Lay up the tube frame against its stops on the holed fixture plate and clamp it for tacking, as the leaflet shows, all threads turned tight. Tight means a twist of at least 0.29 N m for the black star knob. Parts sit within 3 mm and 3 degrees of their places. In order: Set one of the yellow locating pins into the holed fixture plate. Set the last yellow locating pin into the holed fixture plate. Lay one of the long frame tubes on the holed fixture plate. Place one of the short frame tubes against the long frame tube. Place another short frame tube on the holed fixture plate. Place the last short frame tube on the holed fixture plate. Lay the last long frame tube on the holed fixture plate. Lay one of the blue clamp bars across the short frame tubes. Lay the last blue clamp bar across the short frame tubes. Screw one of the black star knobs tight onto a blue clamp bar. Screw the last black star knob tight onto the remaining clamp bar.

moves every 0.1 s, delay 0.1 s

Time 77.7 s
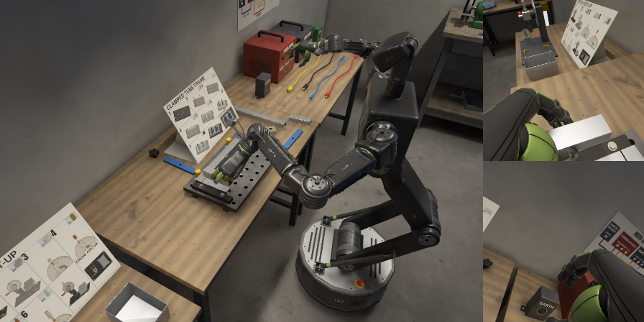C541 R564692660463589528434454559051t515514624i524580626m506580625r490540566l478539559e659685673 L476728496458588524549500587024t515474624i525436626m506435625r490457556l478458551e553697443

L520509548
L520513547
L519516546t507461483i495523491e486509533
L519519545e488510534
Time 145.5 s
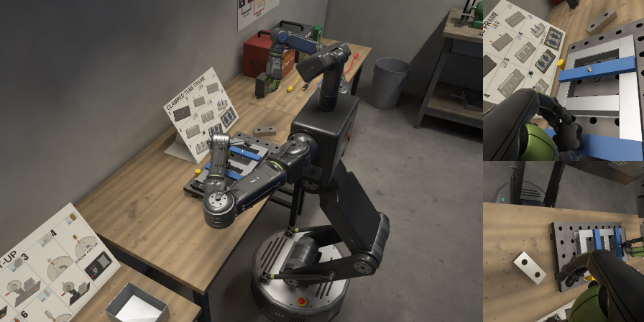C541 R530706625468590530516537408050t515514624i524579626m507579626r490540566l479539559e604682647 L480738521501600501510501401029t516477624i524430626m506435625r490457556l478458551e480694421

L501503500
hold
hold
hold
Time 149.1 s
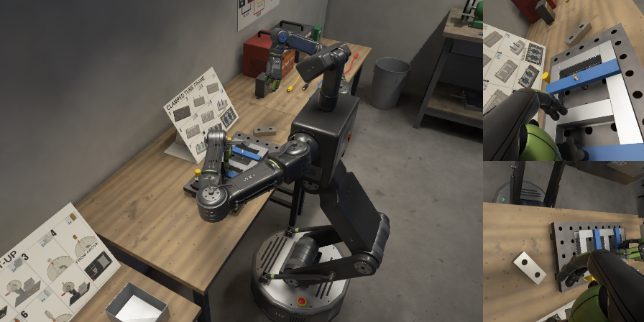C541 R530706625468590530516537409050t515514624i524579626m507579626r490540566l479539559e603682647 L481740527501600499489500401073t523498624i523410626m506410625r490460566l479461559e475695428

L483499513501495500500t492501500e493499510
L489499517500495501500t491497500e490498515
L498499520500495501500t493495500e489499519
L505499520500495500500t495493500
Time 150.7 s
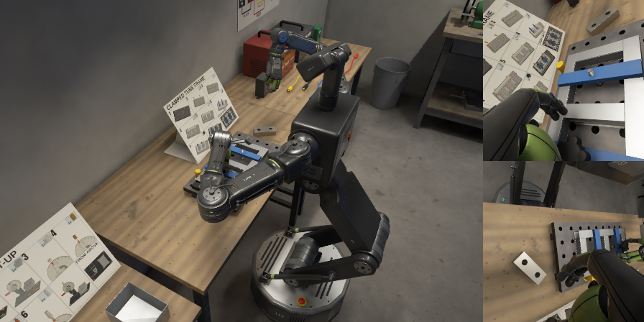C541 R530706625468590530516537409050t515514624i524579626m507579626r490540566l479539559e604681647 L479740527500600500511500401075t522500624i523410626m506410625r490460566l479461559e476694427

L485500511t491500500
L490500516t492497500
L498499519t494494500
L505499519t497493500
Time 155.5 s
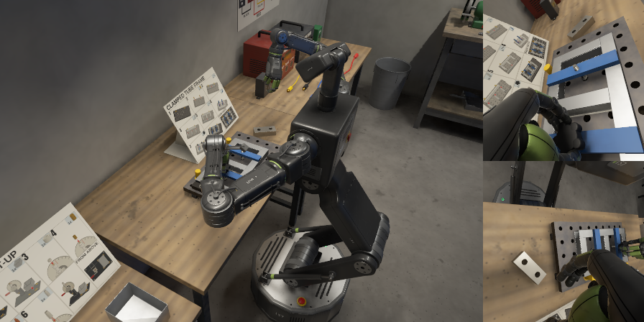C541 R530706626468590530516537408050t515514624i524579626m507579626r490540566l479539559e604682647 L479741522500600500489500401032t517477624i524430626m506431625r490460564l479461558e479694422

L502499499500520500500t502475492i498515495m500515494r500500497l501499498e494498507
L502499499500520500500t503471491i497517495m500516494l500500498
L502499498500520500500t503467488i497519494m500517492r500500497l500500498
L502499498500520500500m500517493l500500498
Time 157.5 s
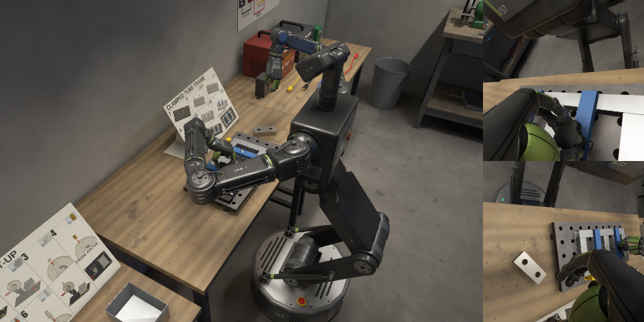C541 R530706626468590530516537408050t515514624i524579626m507579626r490540566l479539559e604682647 L480741522500600500402500479027t521476624i525432625m504435625r490457556l478458551e466697447

L501499496499507500500
L501499495499514500500
L501499495499518500500
L501499495499519500500
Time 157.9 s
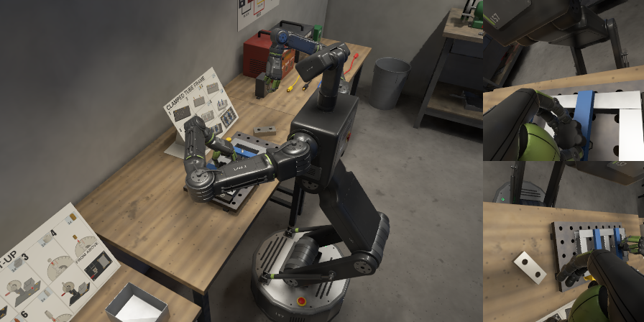C541 R530706626468590530516537408050t515514624i524579626m507579626r490540566l479539559e604682647 L480741522501600500400501491027t522476624i525432625m504435625r490457556l478458551e465698449

L501499495499519501500
L501499495499519501500
L500499494499519500500e497498514
L500499494499518500500e497497514
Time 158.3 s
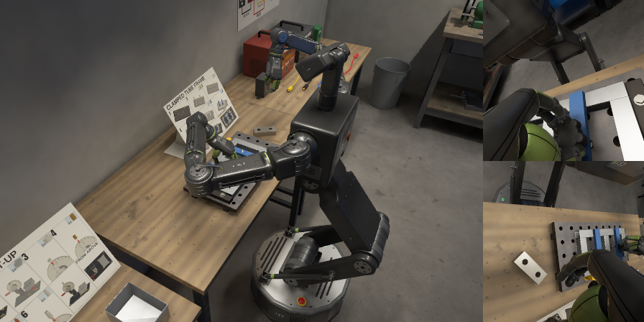C541 R530706626468590530516537408050t515514624i524579626m507579626r490540566l479539559e604682647 L480741522500600500401500517026t525475624i525432625m504436625r490457556l478458551e463698456

L500499494499513501500t492466487
hold
Lt489464486i497522493m502517493
hold
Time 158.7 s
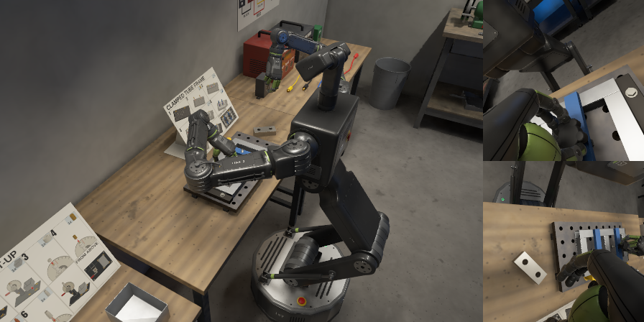C541 R530706626468590530516537408050t515514624i524579626m507579626r490540566l479539559e604682647 L480741522500600501404500529026t527475624i525432626m503436625r490457556l478458551e463697459

L499499493499503500500
L499500493499508500500t488462485i496522493m502518492e499495504
L499500494499513501500e497487510
L499500494499516501500e497485512
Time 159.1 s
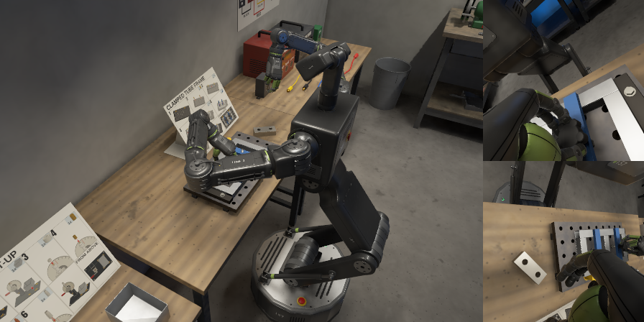C541 R530706626468590530516537408050t515514624i524579626m507579626r490540566l479539559e604681647 L480741522501600501406501534025t527475624i525433626m503437625r490457556l478458551e463697460

L498500493499516501500t487462484m502518491e498488510
L498500493498512501500e499491507
Re500502500 Lt486461484i496523492m502518491e499495505
hold
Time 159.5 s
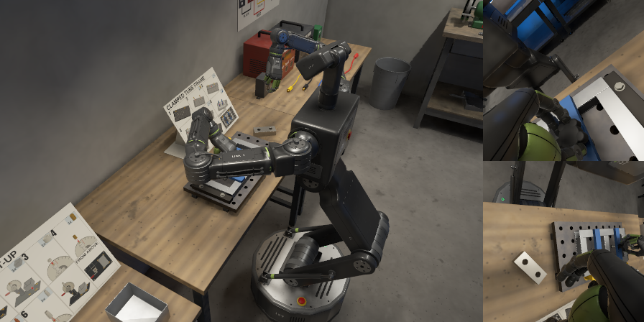C541 R530706626468590530516537408050t515514624i524579626m507579626r490540566l479539559e604681647 L481741522501600500412501548025t527475624i525433626m503437626r490457556l478458551e462692463

Lt484461484
Lt491466488i497518495m502516493
L498499494t494488498i499507499m501506498
Lt500501500i500499500m500499500e499493502
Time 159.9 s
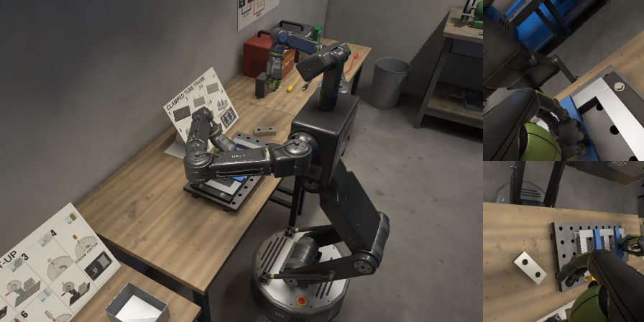C541 R530706626468590530516537408050t515514624i524579626m507579626r490540566l479539559e603682647 L481741522501600500412501548025t527475624i525433626m503437626r490457556l478458551e462691463

Lt500503500i500497500m500497500
L498499494t500504499i500495499m500495499
Lt493513500i500486499m501482499r500500503l500500502
Lt489521499i499483499m502475499r500502506l500500503
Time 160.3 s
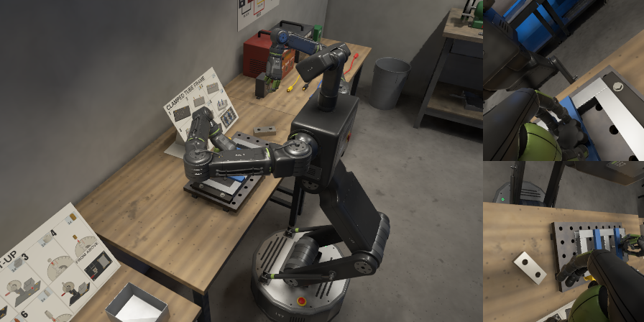C541 R530706626468590530516537408050t515514624i524579626m507579626r490540566l479539559e603682647 L480741522501600500413501550032t528479624i525428626m502435625r490457556l478458551e462690464

Lt489514500i499487500m503473499r500501504l500501503
Lt493505500m504487499r500502506l501502505
Rt500496500i500505500m500505500 L500498500m503499500l501502504
R501501503499504499500t500491500i500509500m500509500 L499488499501499501500t499498500m501505501r501502503
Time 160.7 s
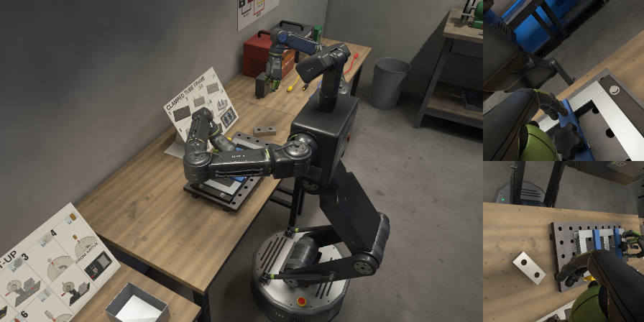C541 R530706625468590530516537409051t515514624i524579626m507580626r490540566l479539559e603682647 L480741520500600499414501550069t516495624i524413626m506408624r490459563l478460556e462689463

R501501506498509499500 L498477496502497501500i500501500m500505501r500500502l501501502
R501502507498514499500 L494472490504493503500l500500502
R501502508498517498500 L490472484506489505500
R500503509497518498500 L488476480506486506500l500500501
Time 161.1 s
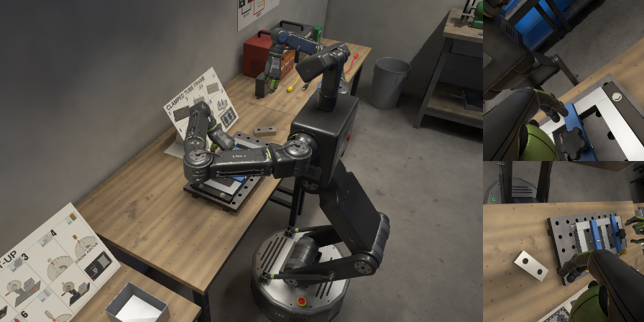C541 R530707629474591532503534406068t515505624i524588626m507588626r490540566l479539559e605683647 L478732518497600503410496544064t515493624i524414626m506414625r490460566l479461559e462686459

R499503511496519498500 L487479479506485506500
R498504512496519499500 L487480480507486506500e512490466
R498504512497518499500 L487481481506486507500
R497505512497518499500 L487481481505486508500
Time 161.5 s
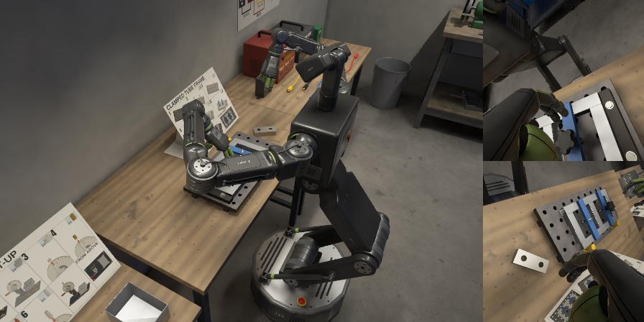C541 R530709634486593533477529407068t515505624i524588626m507588626r490540566l479539559e607683647 L472723510486598512404484523064t515493624i524414626m506414625r490459566l478461560e467682444

R496506512496518499500 L487481480505486508500
R495506513496519500500 L487480480505486508500
R494506512497518500500 L487480481504486508500
R493506513497518500500 L488480481504486508500
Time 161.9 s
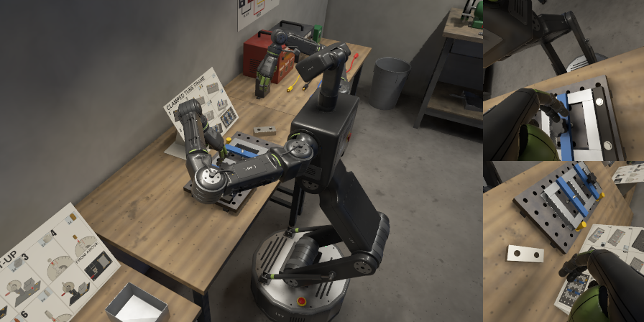C541 R528712640496595530452524416068t515505624i524588626m507588626r490540566l479539559e608684646 L465714503472595514404471501064t515493624i524414626m506414625r490459566l478461560e473680432

R491507513496518501500 L488481482503487509500
R490508514496518501500 L490485485502490507500
R489509514497518501500 L493489489501493505500
R487510515497519501500 L497494494500496503500
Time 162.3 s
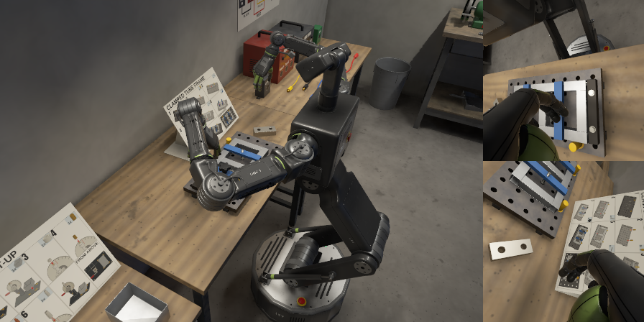C541 R524716645503597524431520430068t515505624i524588626m507588626r490540566l479539559e608685647 L460707496459590512409461483064t515493624i524414626m506414625r490459566l478461560e478679425

R485510515496519502500e496499500 L500497498500498501500
R483511515496518502500
R482511515497518502500
R479513516497518502500
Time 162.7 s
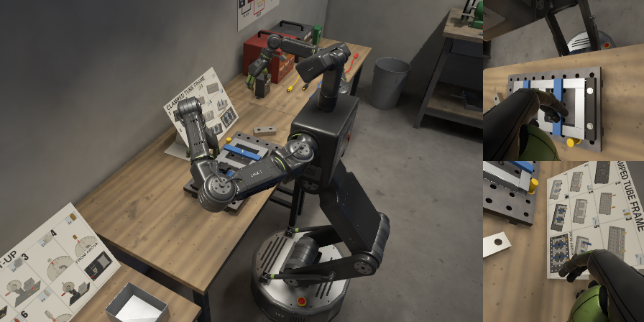C541 R517721652508598517414515451068t515505624i524588626m507588626r490540566l479539559e605686647 L459706495457590511410460480064t515493624i524414626m506414625r490459566l478461560e479679424

R477514517497518502500
R474515517498518503500
R471516517498519503500
R469518517497519503500
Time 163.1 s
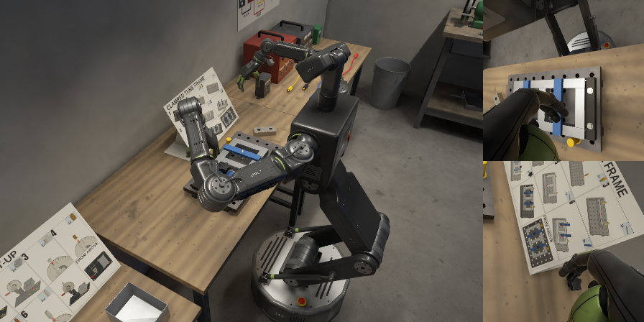C541 R506728659508599510404511476068t515505624i524588626m507588626r490540566l479539559e599687648 L459706495457590511410460481064t515493624i524414626m506414625r490459566l478461560e479679424

R466519518498518503500
R465519518498518503500
R464519518498518504500e469505497
R465519518499519504500e467503496
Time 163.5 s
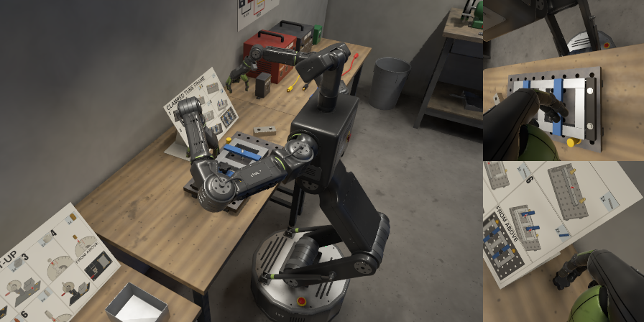C541 R491737667507600503400507503068t515505624i524588626m507588626r490540566l479539559e587690648 L459706495457590511410460481064t515493624i524414626m506414625r490459566l478461560e479679424

R465520518499519504500 L501500499
R466522517499518504500
R469525516499516504500
R479526511500511503500
